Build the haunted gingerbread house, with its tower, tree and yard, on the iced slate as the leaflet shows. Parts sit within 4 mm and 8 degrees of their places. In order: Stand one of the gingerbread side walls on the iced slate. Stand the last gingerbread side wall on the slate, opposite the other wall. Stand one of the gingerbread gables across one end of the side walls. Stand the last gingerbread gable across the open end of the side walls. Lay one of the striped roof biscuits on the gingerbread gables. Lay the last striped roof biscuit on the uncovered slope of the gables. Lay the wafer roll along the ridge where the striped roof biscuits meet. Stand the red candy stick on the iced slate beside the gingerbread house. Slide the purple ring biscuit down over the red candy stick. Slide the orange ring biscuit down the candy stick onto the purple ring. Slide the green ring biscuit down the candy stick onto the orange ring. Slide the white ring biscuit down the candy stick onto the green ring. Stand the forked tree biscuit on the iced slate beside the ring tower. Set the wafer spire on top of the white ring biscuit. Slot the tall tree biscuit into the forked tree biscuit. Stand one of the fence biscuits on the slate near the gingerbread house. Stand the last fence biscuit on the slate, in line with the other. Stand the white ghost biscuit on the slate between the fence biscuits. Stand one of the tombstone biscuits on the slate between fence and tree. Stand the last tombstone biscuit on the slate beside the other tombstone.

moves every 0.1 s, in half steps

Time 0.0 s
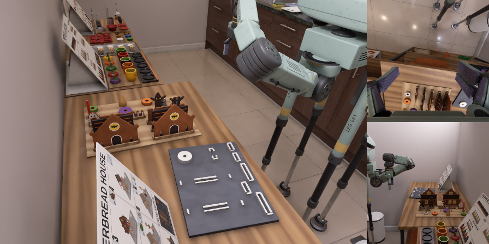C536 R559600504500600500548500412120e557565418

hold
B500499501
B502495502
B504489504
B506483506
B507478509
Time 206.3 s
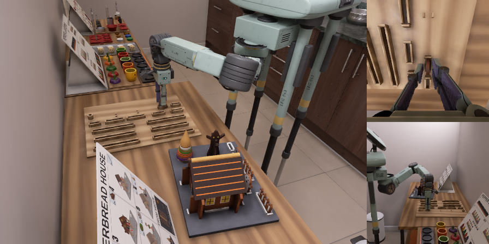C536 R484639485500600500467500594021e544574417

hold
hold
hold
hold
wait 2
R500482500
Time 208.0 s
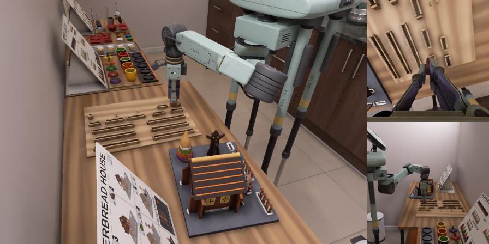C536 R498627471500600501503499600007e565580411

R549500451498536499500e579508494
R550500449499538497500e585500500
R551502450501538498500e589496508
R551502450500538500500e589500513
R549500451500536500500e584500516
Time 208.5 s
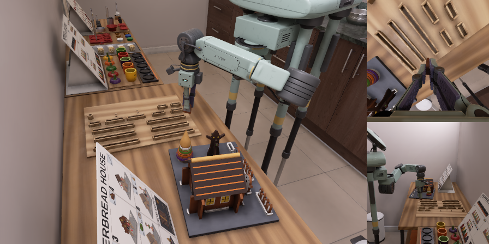C536 R510627459500600501534499594007e588582411

R551500450498538499500e584504519
R550502452498538499500e581500524
R550502449500538500500e582502530
R550500449500538500500e577500533
R550500449500538500500e571504534
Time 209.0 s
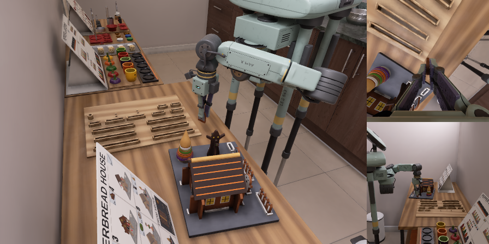C536 R526628444500600501567500574007e611583418

R549500451498538499500e566496538
R551502450498538499500e567484547
R550500452501538498500e558490543
R550500452501538498500e552494541
R551502450498538499500e548500540
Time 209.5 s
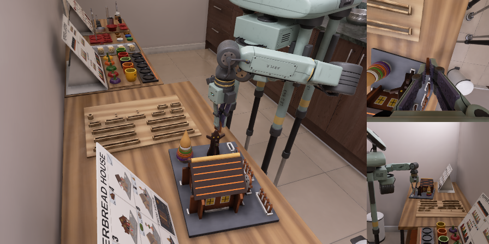C536 R539628430500600501589499546007e628582430

R546500454498536499500e541498536
R540502460500532500500e533496533
R529508469500524500500e521500522
R520516482498516499500
R511526491498508499500
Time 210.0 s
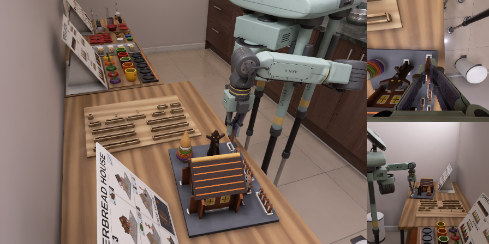C536 R549630421500600501598500522007e637583437

R503530495
R501522498
hold
hold
hold
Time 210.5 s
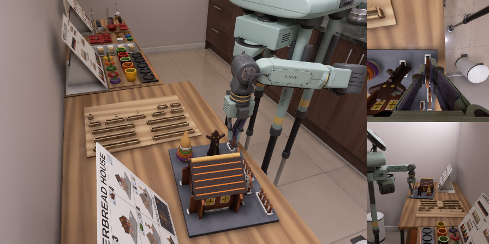C536 R549634420500600500598500521007e637586437

R500506500
R498514499
R498516499
R500514500
R500512500
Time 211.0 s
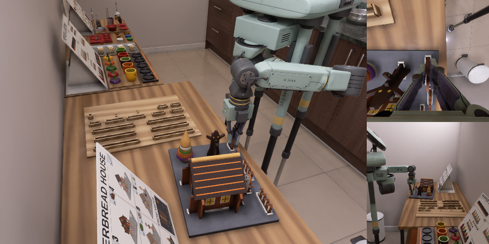C536 R549637420500600500598499521007e637587436

R500510500
hold
R500502500500500500511
hold
R500500500
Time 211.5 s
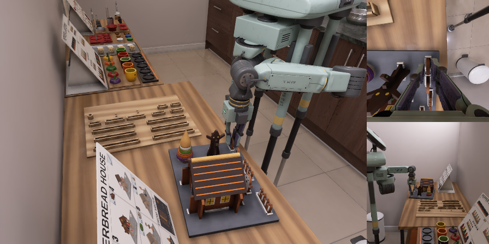C536 R549639420500600500598500521018e637588436

hold
hold
hold
R500486500
R500470500
R500444500
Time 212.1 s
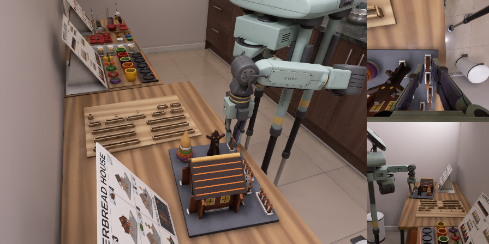C536 R549634420500600500598500521018e637586437

R500424500
R500410500
R500408500500500500540
R500406500500500500540e487452508
R500406500500500500540e484450509
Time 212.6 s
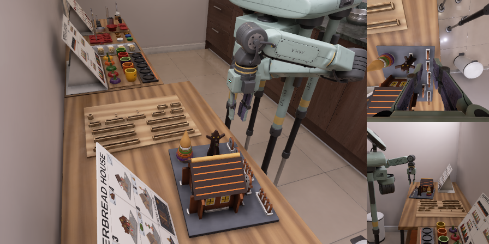C536 R550609420500600500598500521028e635575438

R498410499500500500536e482456505
R498416499e481458504
R500438500e485468504
R500460500e491480503
R500480500
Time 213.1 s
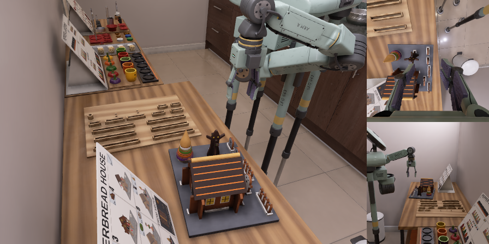C536 R549593420500600500598500521060e631566440

hold
hold
hold
hold
hold
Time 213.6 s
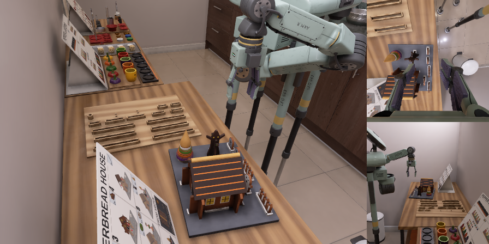C536 R549592420500600500598500521060e631565440

hold
hold
hold
hold
hold
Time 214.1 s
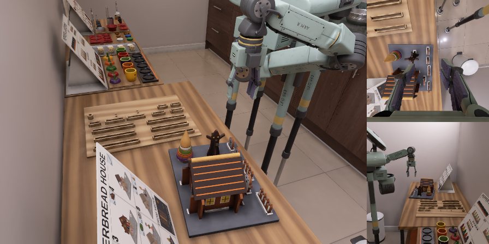C536 R549592420500600500598500521060e631565439

done
